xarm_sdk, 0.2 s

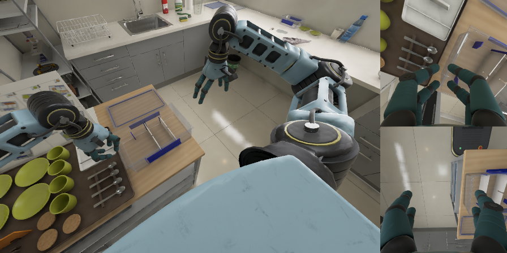R 399 -331 231, 0 0 -100, 0 100 0, 112, tips 19 -66 131, 19 66 131, -19 66 131, -19 -66 131. L 432 105 146, 2 0 -100, 43 -90 1, 14, tips 19 15 131, 19 -15 131, -19 -15 131, -19 15 131. Base. Camera 113 -40 578, 46 -31 -83, -55 -83 0
right.set_servo_cartesian([399.0, -331.3, 230.5, 179.8, -0.1, -180.0])
right.set_gripper_position(850)
right.move_thumb(18.6, -65.9, 131.2)
right.move_index(18.6, 65.7, 131.2)
right.move_middle(-18.6, 65.7, 131.2)
right.move_ring(-18.6, -65.7, 131.2)
left.set_servo_cartesian([432.0, 105.0, 145.8, 179.5, -0.8, 25.4])
left.set_gripper_position(104)
left.move_thumb(18.8, 14.9, 131.1)
left.move_index(18.6, -15.0, 130.7)
left.move_middle(-18.6, -15.1, 131.2)
left.move_ring(-18.6, 14.9, 130.9)
base.move(0.0, 0.0, 0.0)

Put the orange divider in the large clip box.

right.set_servo_cartesian([398.9, -331.3, 230.5, 180.0, 0.0, -180.0])
left.set_servo_cartesian([419.2, 189.0, 136.5, 180.0, -0.6, 38.4])
left.set_gripper_position(106)
left.move_thumb(19.0, 15.5, 131.2)
left.move_index(18.6, -15.1, 130.6)
left.move_middle(-18.6, -14.8, 131.3)
left.move_ring(-18.6, 14.9, 130.8)
